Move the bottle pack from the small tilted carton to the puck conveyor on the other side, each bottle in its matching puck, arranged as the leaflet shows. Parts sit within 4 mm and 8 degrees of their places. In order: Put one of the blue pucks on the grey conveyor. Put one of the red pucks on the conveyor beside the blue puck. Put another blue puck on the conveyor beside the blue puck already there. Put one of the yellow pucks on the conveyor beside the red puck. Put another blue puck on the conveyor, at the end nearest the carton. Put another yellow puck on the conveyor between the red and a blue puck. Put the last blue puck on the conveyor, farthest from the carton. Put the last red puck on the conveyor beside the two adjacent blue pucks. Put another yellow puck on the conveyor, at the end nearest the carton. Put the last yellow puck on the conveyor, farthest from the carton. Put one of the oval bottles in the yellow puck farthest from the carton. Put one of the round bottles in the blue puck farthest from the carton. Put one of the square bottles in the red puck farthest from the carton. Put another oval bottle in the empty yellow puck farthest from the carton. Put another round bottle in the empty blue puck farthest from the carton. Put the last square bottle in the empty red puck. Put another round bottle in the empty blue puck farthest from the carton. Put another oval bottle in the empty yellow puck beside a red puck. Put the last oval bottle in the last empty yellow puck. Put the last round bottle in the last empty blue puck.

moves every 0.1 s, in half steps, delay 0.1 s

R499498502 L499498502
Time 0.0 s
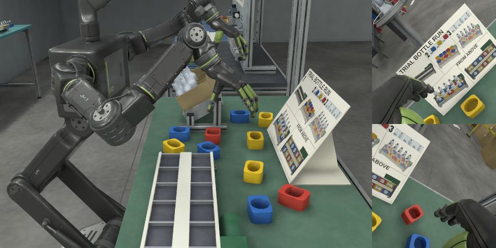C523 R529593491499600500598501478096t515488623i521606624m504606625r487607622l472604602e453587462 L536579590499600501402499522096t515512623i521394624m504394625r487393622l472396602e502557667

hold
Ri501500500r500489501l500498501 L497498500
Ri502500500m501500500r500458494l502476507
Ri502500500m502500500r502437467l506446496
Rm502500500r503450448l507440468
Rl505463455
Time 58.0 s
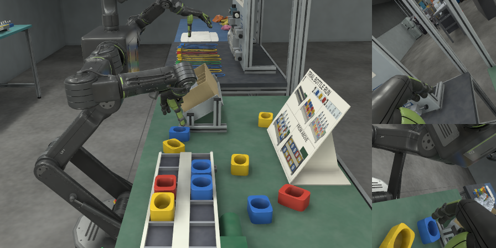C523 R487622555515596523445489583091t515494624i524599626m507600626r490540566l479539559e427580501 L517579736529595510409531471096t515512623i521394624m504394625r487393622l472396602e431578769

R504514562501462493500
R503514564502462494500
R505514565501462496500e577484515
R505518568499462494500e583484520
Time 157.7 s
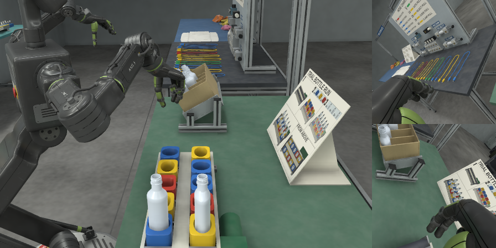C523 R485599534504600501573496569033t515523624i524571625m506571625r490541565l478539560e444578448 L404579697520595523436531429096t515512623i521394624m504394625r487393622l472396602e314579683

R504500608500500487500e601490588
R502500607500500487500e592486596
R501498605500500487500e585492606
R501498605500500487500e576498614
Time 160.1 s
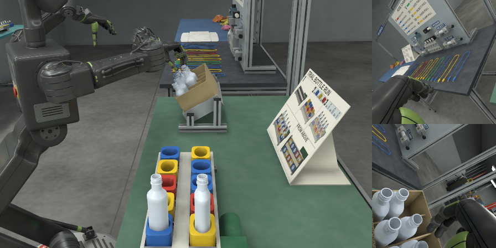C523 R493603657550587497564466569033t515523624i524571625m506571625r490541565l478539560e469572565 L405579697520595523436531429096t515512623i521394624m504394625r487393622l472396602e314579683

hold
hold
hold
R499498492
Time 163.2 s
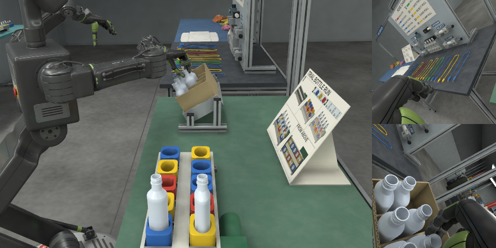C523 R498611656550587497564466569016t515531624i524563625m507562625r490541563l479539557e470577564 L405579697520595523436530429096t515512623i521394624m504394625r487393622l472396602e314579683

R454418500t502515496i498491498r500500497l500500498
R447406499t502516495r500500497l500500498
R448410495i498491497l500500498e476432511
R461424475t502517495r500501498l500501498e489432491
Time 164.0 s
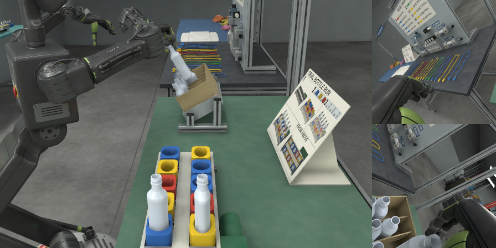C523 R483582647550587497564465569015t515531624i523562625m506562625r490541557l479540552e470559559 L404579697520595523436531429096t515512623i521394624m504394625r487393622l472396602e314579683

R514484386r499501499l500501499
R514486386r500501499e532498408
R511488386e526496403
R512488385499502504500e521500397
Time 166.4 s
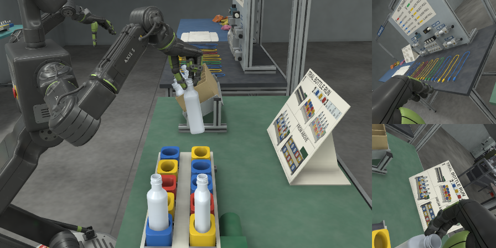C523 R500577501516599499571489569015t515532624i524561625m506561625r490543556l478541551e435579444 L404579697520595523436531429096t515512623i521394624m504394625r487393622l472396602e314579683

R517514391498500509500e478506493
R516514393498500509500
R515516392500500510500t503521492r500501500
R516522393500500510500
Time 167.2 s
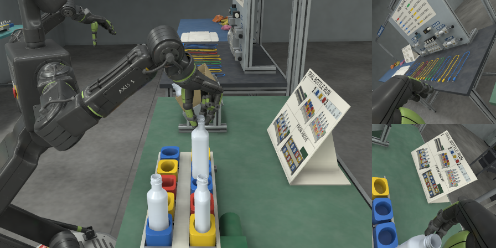C523 R505587454502600500572498570015t516532624i524562625m506561625r490543556l478541551e429580442 L404579697520595523436531429096t515512623i521394624m504394625r487393622l472396602e314579683

R504540482
R501520496
R500504503
hold
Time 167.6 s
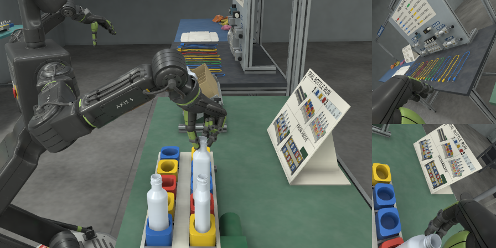C523 R506596448500600500572500569015t516532624i524562625m506561625r490543556l478541551e426581441 L404579696520595523436531429096t515512623i521394624m504394625r487393622l472396602e314579683

hold
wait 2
R502498504
R502498507
hold
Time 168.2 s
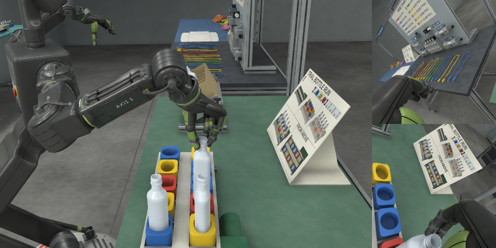C523 R506596449501600499572500569015t516532624i524562625m506561625r490543556l478541551e426581441 L404579697520595523436531429096t515512623i521394624m504394625r487393622l472396602e314579683

hold
R500502503
R499512504503498500500e497510500
R496522505504494498500
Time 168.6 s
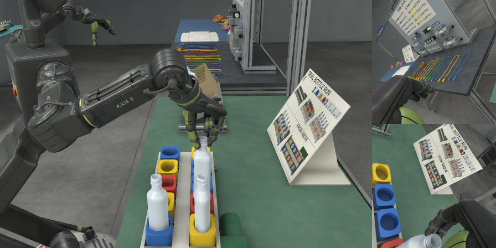C523 R506596449501600499572500569015t516532624i524562625m506561625r490543556l478541551e426581441 L404579697520595523436531429096t515512623i521394624m504394625r487393622l472396602e314579683

R498528503502496497500
R499530502
R500532500
R500534503
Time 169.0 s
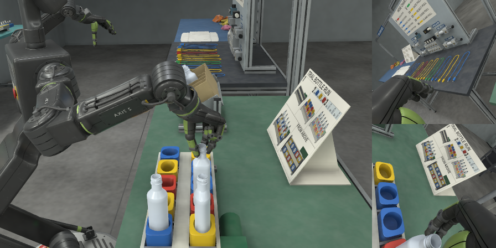C523 R506602450502600501570498571015t516532624i524562625m506561625r490543556l478541551e423583440 L404579697520595523436531429096t515512623i521394624m504394625r487393622l472396602e314579683

R502528504
R502520501
R500510500t503520493i497488496
hold
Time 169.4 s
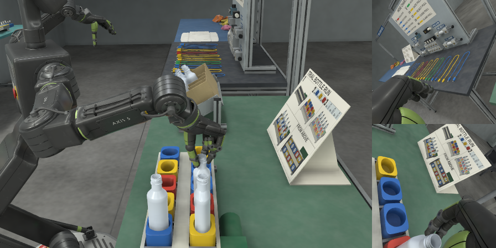C523 R506609450502600501570498571015t516532624i524562625m506561625r490543556l478541551e421583440 L404579697520595523436531429096t515512623i521394624m504394625r487393622l472396602e314579683

R500502503
hold
Rt502515495i499491497m500493497
Rt501505499i500497499m500497499
Rt500499500i500501500m500501500
Rt500497500i500503500m500503500
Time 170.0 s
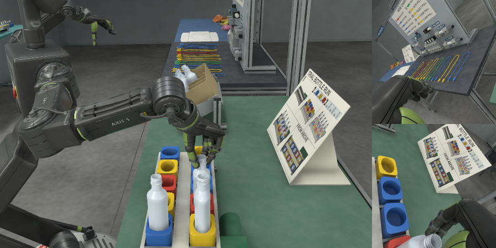C523 R506609450502600501570497571016t516531624i524562625m506561625r490543556l478541551e421583440 L404579697520595523436531429096t515512623i521394624m504394625r487393622l472396602e314579683

Rt500496500i499505500m500505500
Rt500493500i500508500m500508500r500498503l500499504
Rt500495500i500505500r500499503l500499503
Rm500503500r500498506l501498505
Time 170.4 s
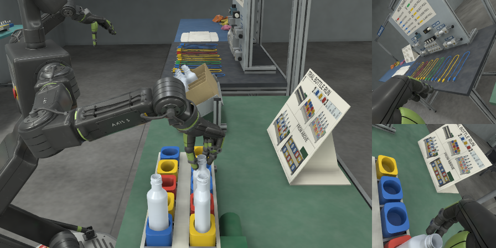C523 R506609450502600501570498571026t516526624i523568625m506567625r490543557l478541552e421583440 L404579697520595523436531429096t515512623i521394624m504394625r487393622l472396602e314579683

R502496501r500499504l500500503
R502482501l500500503
R501468506r500500502l500500503
R498458519r500500502l500500502
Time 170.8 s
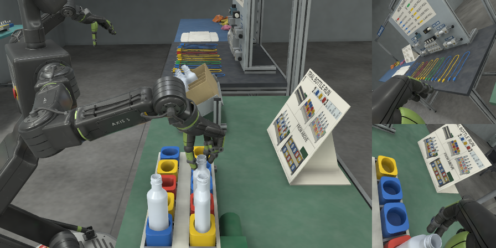C523 R506608449502600501570498571032t515523624i523570625m506570625r490541562l478540556e421583440 L404579697520595523436531429096t515512623i521394624m504394625r487393622l472396602e314579683

R496458537498498499500r500500502l501500501
R491470569498498496500r500500502l501500501
R485486596499498494500
R482498606501496493500r500499501l500499501e486512499
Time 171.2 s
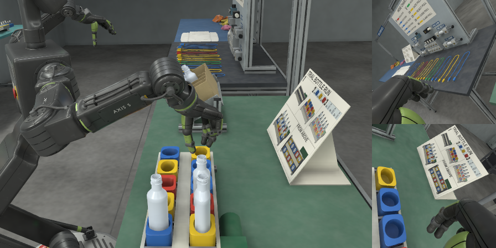C523 R505600458503600501570497572032t515523624i523570625m506570625r490541565l479540559e421582440 L404579697520595523436531429096t515512623i521394624m504394625r487393622l472396602e314579683

R484502607501496493500
R485502608499496492500
R484504607498496493500
R483502609499496492500
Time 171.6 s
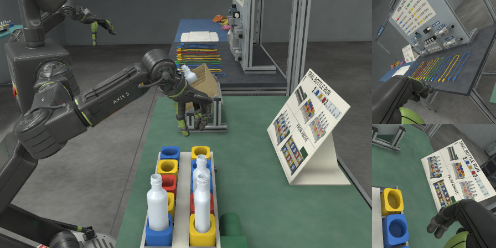C523 R501600481509600500568494573032t515523624i523570625m506570625r490540566l478539560e419584440 L404579697520595523436531429096t515512623i521394624m504394625r487393622l472396602e313579683

R483502609499496492500
R484502607500496490500
R484502607500496490500e543496511
R484500607500496490500
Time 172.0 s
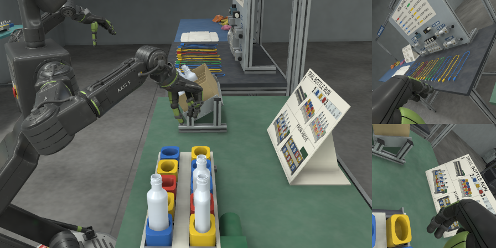C523 R498601504516599498565491575032t515523624i523570625m506570625r490540566l478539560e423582440 L404579697520595523436531429096t515512623i521394624m504394625r487393622l472396602e313579683

R484500607499496492500
R482502606499494492500
R482504606500494490500
R484502607499496489500
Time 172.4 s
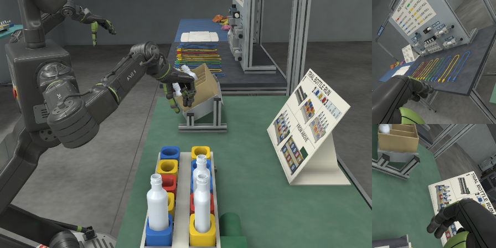C523 R495601527522597498562488578032t515523624i523570625m506570625r490540566l478539560e438580445 L404579697520595523436531429096t515512623i521394624m504394625r487393622l472396602e314579683

R483502604497496490500e595484563
R483502604499496492500e595480573
R483502604500496490500e593480589
R482504606499496489500e591486598
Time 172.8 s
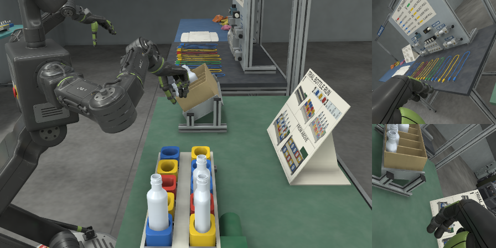C523 R492602550530595497558484580032t515523624i523570625m506570625r490540566l478539560e458576458 L404579697520595523436531429096t515512623i521394624m504394625r487393622l472396602e314579683

R483502604499496489500e582486606
R483502604499496492500
R483502604499496492500
R482504603497496490500
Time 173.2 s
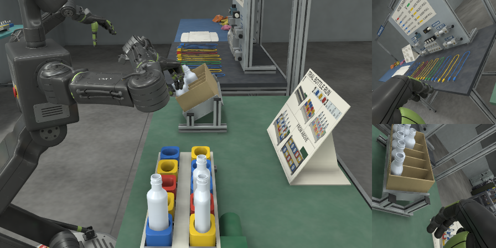C523 R488602574537593497555481582032t515523624i523570625m506570625r490540566l478539560e476573482 L404579697520595523436531429096t515512623i521394624m504394625r487393622l472396602e314579683

R482502603499496489500
R481500605499496492500e522486620
R482502603499496492500e510484616
R483502602499496492500
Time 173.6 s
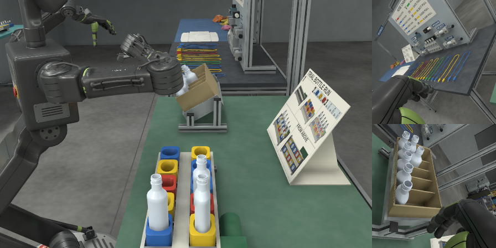C523 R485603597543590496551479583032t515523624i523570625m506570625r490540566l478539560e484571509 L404579697520595523436531429096t515512623i521394624m504394625r487393622l472396602e314579683

R484502600501496493500
R488506595501496493500
R491512585
R499516556501498496500
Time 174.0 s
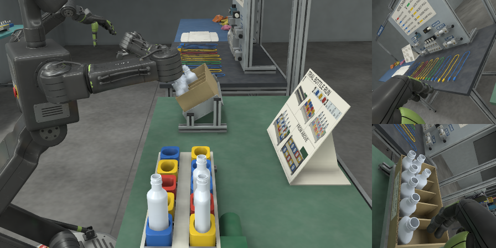C523 R482604620548588496548478585032t515523624i523570625m506570625r490540566l478539560e483570533 L404579697520595523436531429096t515512623i521394624m504394625r487393622l472396602e314579683

R506518528
R505512509
R503502500
hold
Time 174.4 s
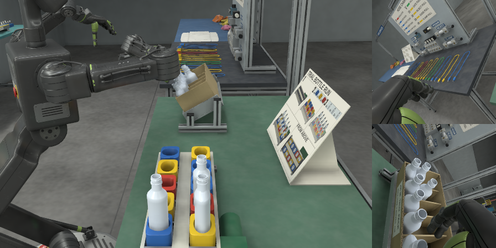C523 R483608629550587496547477585032t515523624i523570625m506570625r490540566l478539560e482572541 L405579697520595523436531429096t515512623i521394624m504394625r487393622l472396602e314579683

hold
hold
hold
R499498494
R499498492
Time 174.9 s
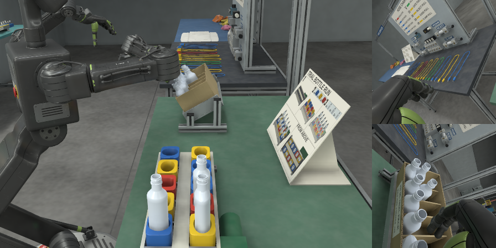C523 R483608629550587497547477585032t515523624i523570625m506570625r490540566l478539560e482573540 L404579697520595523436531429096t515512623i521394624m504394625r487393622l472396602e314579683

R498498493
hold
hold
hold
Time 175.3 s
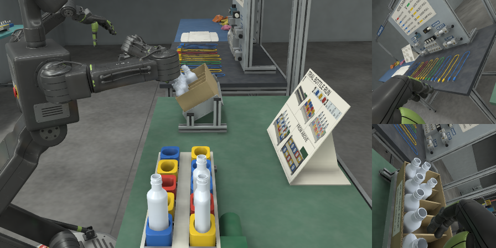C523 R483608628550587497547477585032t515523624i523570625m506570625r490540566l478539560e482573540 L405579697520595523436531429096t515512623i521394624m504394625r487393622l472396602e314579683

R504504501e500496500
R510514503
R517528501
R522536497
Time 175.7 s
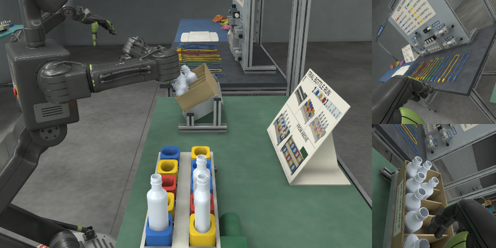C523 R484611629550587497547477585032t515523624i523570625m506570625r490540566l478539560e482573540 L404579697520595523436531429096t515512623i521394624m504394625r487393622l472396602e314579683

R521532496501500498500
R512522497
R505508497
hold
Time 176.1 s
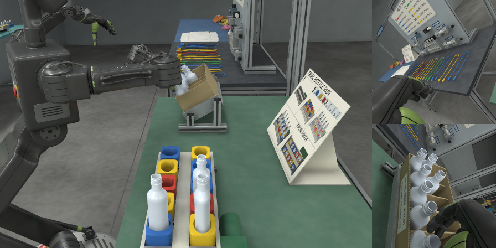C523 R488617629550586497546476585032t515523624i523570625m506570625r490540566l478539560e483577539 L405579697520595523436531429096t515512623i521394624m504394625r487393622l472396602e314579683

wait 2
Rt500504500i500495500m500495500
hold
Ri500495500m500495500
Rt499503500i500495500m500495500
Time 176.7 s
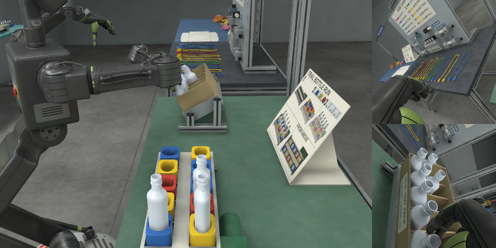C523 R488617629550586497546476585026t516526624i523567625m506566625r490540566l478539560e483577538 L405579697520595523436531429096t515512623i521394624m504394625r487393622l472396602e314579683

Rt499503500i500495500m500495500
Rt500503500i500495500m500495500
Ri500498499m500499499
Rt501512497i499495498m500496498r500501498l501501498
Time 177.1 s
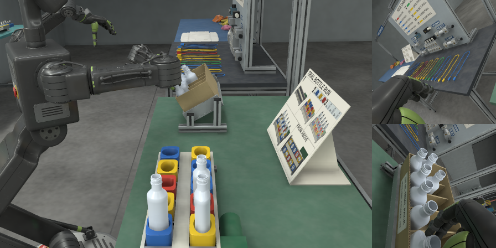C523 R488617629550586497546476585019t515528624i524562626m506562626r490540566l478539560e483577538 L404579697520595523436531429096t515512623i521394624m504394625r487393622l472396602e314579683

R500500497t502520494i499492497m500492496r500500497
Rt502522493i498490497m499491496r500500497l501500497
R498496499t502521493i498488497m499489496r500500497l500500497
R491484498t502521493i498488496r500500497
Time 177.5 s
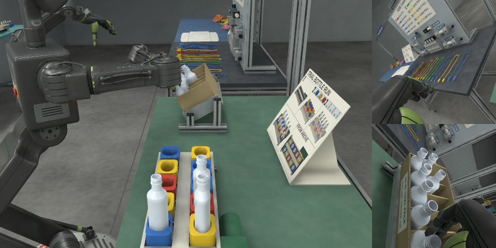C523 R488617629550586497546476585016t515530624i524562625m506561625r490540563l479540557e483577538 L405579697520595523436531429096t515512623i521394624m504394625r487393622l472396602e314579683

R483468499r500500497l500500498
R468444498r500500497l501501498e493464515
R456422501e491450518
R449412500r500501498l500501498e486448524
